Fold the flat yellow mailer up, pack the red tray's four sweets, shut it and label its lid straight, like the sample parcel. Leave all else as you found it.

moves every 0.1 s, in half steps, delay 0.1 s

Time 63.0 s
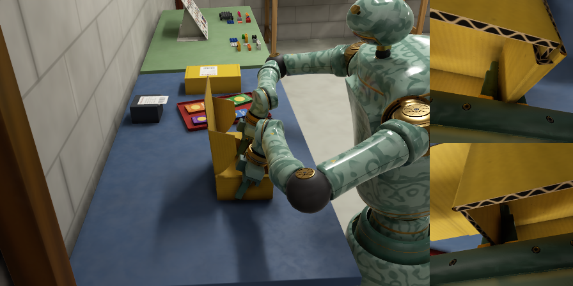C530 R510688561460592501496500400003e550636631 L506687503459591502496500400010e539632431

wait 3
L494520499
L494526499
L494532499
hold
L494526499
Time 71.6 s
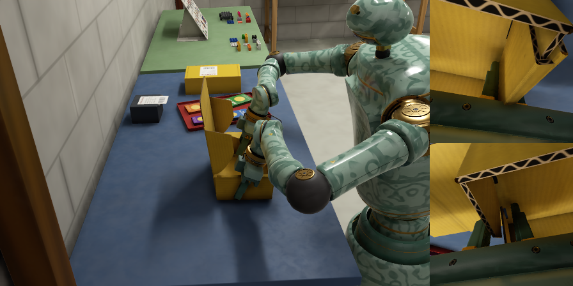C530 R510686562460592501496500400030e550635632 L505687503460592502496500400009e539633431

hold
L502502500
hold
hold
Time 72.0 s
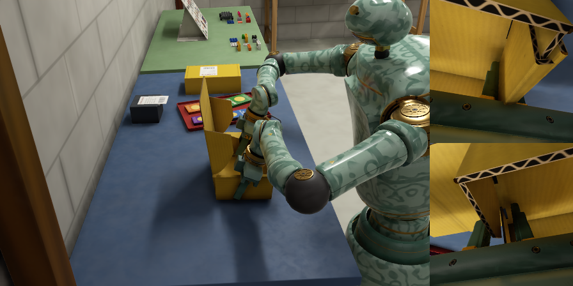C530 R509686562460592501496500400030e550635632 L505687503460592502496500400009e539632431

hold
L502498500
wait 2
L500500500
L500500500500500500510
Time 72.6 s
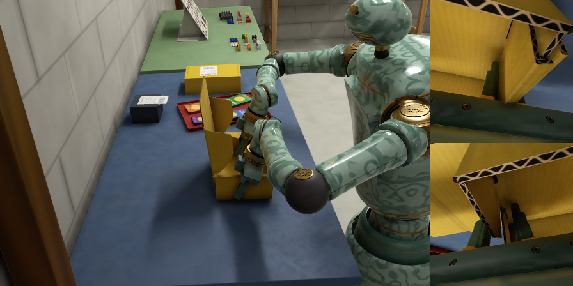C530 R509686562460592501496500400030e550635632 L505687503460592502496500400009e539632431

L500500500500500500504
L500506500
L500526498499500504500
L500540498499500506500
